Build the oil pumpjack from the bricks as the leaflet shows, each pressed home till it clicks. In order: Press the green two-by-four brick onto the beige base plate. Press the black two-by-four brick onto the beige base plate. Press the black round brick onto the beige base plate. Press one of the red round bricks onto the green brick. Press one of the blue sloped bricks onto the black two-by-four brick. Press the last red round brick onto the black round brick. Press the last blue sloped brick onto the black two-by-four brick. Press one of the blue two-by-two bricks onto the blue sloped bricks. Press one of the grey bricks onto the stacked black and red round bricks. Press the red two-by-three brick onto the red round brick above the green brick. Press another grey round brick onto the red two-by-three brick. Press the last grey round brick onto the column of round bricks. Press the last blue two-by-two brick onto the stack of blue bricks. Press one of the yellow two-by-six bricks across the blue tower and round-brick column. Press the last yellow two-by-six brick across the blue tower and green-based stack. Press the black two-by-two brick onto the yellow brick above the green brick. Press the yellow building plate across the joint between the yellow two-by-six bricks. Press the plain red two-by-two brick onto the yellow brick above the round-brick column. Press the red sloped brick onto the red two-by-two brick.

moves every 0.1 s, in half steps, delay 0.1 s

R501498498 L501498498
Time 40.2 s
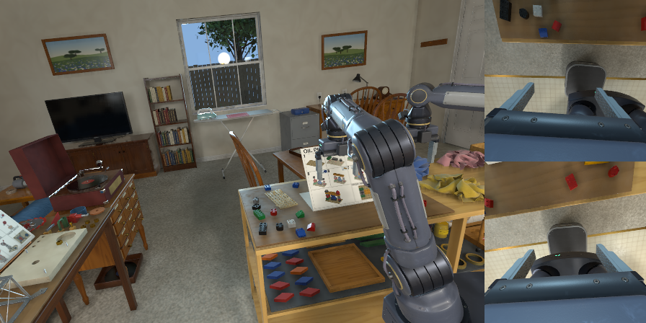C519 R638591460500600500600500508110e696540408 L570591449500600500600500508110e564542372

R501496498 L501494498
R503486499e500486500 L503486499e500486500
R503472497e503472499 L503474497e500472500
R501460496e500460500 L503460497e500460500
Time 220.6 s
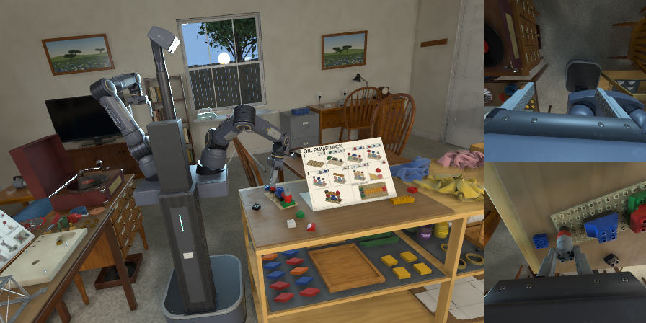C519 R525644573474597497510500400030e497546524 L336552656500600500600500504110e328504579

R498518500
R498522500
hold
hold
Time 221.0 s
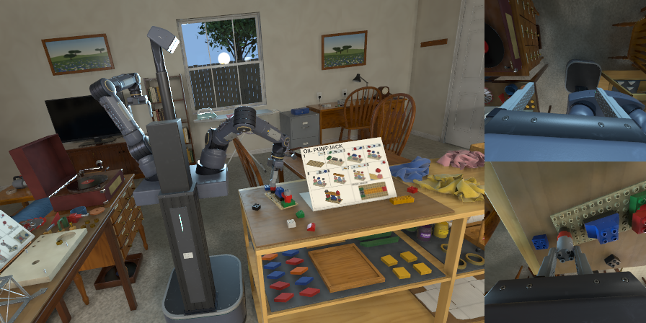C519 R525645573474597497510500400031e498548523 L335553656500600500600500504110e328504579

hold
R500510500500500500518
R500502500
R500500500
hold
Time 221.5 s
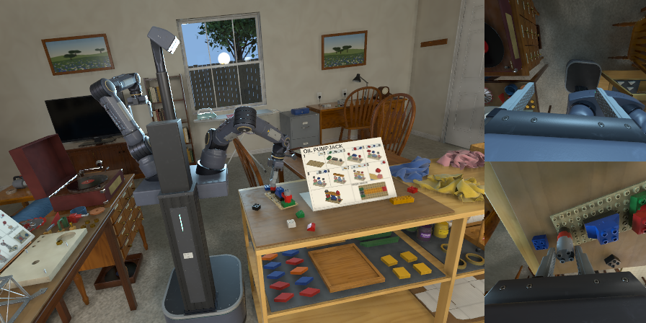C519 R525645573474597497510500400041e498548523 L336553656500600500600500504110e328504579

hold
hold
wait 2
R500484500
R500470502500502500500
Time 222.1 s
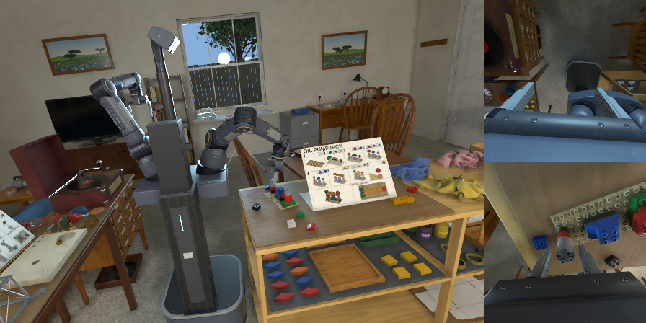C519 R525645573474597497510500400048e497548523 L336552656500600500600500504110e328504579

R495456509500516498500
R489450519501534494500
R486454528499550490500e461456507
R483466536497562490500e464456511
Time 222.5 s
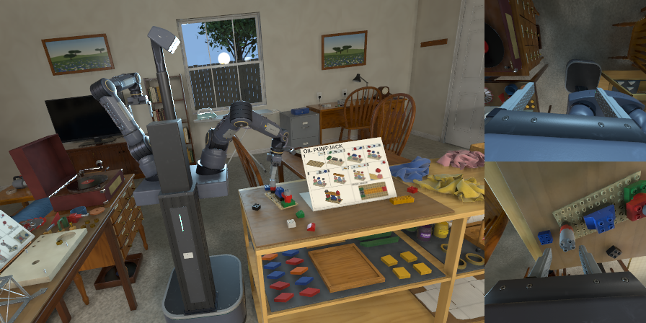C519 R524637575476597500497500400048e493541524 L336552656500600500600500504110e328504579

R483486538497570490500
R483508536497572490500
R486524530495572489500
R491536523493572489500e518460547
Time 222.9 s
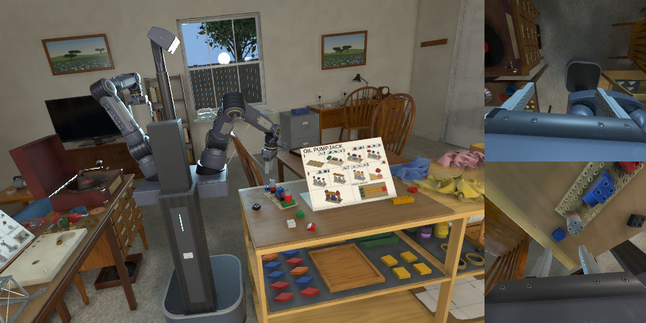C519 R521633582486599507451500413048e487531529 L336552656500600500600500504110e328504579

R494542515491572491500e533466557
R494544511491572493500
R495544509491566495500
R497544508491560495500
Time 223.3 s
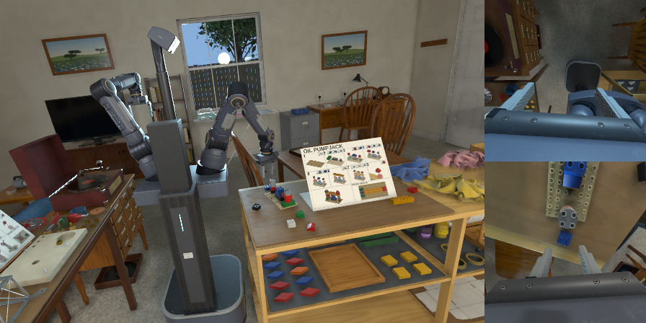C519 R519642586496600505414500450048e494523542 L336552656500600500600500504110e328504579

R497540504492546497500e552504549
R497534504496530499500
R496526501498516500500
R498518500
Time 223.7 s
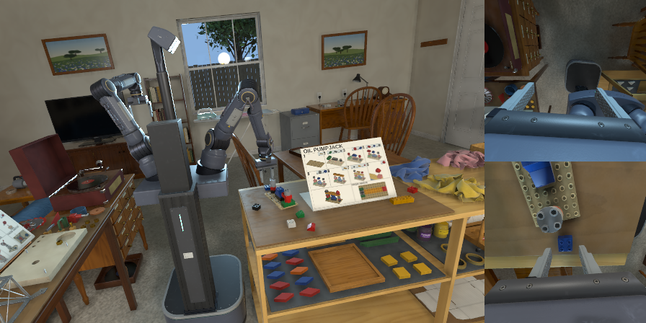C519 R519651587499600501402500482048e505523553 L336552656500600500600500504110e328504579

R498508500
hold
hold
hold
hold
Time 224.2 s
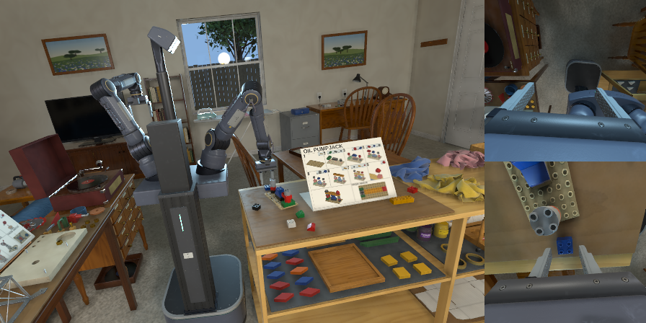C519 R519653588500600500401500484048e508525553 L336552656500600500600500504110e328504579

hold
R500500498500502500500
hold
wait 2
R498518502
